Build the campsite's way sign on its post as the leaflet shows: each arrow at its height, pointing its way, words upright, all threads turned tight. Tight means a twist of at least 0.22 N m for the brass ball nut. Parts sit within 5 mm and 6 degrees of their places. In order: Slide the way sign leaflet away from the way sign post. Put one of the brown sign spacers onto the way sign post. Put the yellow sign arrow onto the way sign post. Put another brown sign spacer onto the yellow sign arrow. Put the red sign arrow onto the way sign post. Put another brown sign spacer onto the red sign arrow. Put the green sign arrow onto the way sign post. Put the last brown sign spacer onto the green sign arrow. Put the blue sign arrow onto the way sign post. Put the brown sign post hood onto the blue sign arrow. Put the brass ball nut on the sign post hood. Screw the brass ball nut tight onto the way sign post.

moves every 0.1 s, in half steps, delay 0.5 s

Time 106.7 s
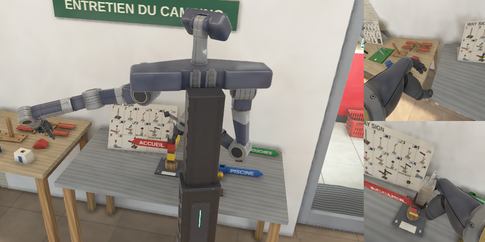C529 R493756650465593506520501598036t515519624i523570626m506570625r490543556l478541551e574725582 L340732615538590520547500412056t515488625i524418625m506417625r490460566l479460559e401676603

R502500499t501504499i500498499m500498499
R502502499t500501500i500500501m500499500
R502500499t500498500i500502500m500502500
Rt500497500i500503500m500503500
R502496499t500496500i500504499m500504500
R504492499t500493500i500510500m500509500r500499502l500499501
R514480495t500491500i500513500m500513500r500500504l500498505
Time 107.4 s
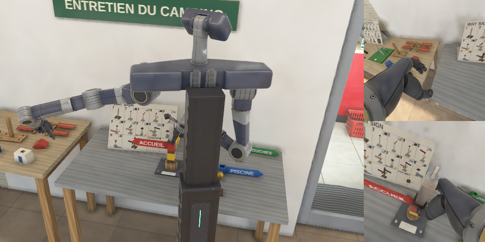C529 R493758650464593506520501598037t515518624i523570626m506570625r490543556l478541551e574725581 L340732615538590520547500412056t515488625i524418625m506417625r490460566l479460559e401676603

R529468492t500494500r500499504
R544448490r500497504e492492449
R556432491500500498500i500501500r500497504e490490448
R568426500499500498500r500500503l501500502
R578430510497500497500r500501504
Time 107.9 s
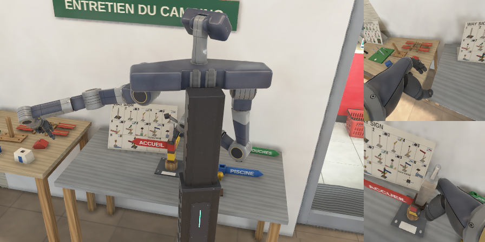C529 R493757650465593506520501598046t515514624i523575626m506575625r490543556l478541551e573725581 L340732615538590520547500412056t515488625i524418625m506417625r490460566l479460559e401676603

R585436522495500497500r500500502
R589444532495500497500r500500502l500500502
R591448534495502497500r500499501
R593448534495502497500l500500502
